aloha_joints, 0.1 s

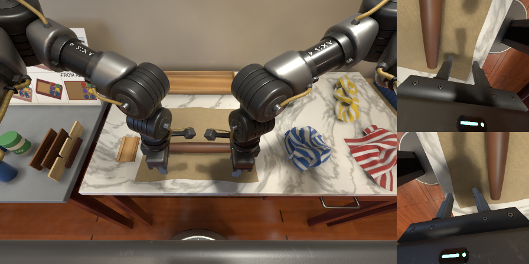R joints 102 12 -112 131 -67 -3 -64, 364 -111 884, -1 0 -100, 100 -1 -1, 46. L joints 101 12 -111 129 -69 -3 114, 371 105 882, 0 0 -100, -100 0 0, 46. Torso joints 707. Base. Head 0 54. Camera 123 1 1393, 58 0 -81, 0 -100 0
[1.757, 0.213, -1.930, 2.254, -1.204, -0.053, 1.993, 0.41, 1.787, 0.216, -1.963, 2.290, -1.169, -0.056, -1.113, 0.42, 0.707, 0.000, 0.000, 0.000, 0.001, 0.950]

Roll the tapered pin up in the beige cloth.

[1.714, 0.213, -1.954, 2.240, -1.202, -0.099, 1.976, 0.41, 1.737, 0.206, -1.986, 2.268, -1.168, -0.110, -1.129, 0.42, 0.707, 0.000, 0.000, 0.000, 0.004, 0.950]
